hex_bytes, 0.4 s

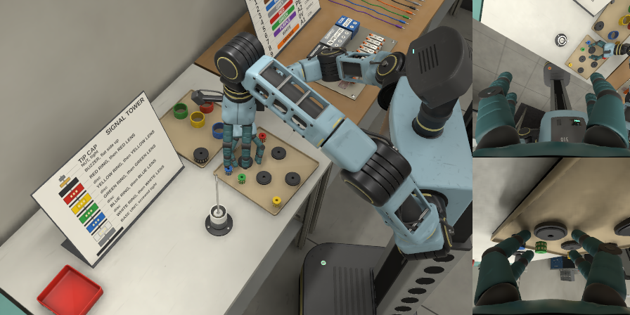R 34 1301 928, 10 76 -64, 99 0 15, 59, tips 19 -38 131, 19 38 131, -19 37 131, -19 -37 131. L 7 816 643, 0 100 0, 9 0 100, 112, tips 19 66 131, 19 -66 131, -19 -66 131, -19 66 131. Base. Camera 1331, 0 81 59, 100 0 0

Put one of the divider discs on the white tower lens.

8037FB8048008008008538008508008007AF8008007B7801800848800800800800800800800000800800800800800800800800800800800800800800800
